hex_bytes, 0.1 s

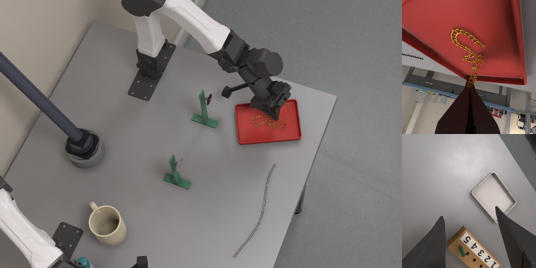R -253 1509 313, 47 88 -8, 56 -36 -75, 75. L 64 1598 810, 53 72 -45, 57 9 81, 0. Camera 1639, -7 90 43, 100 8 0

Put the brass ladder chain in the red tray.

80080080080080080000080E8078178007F8807BBB
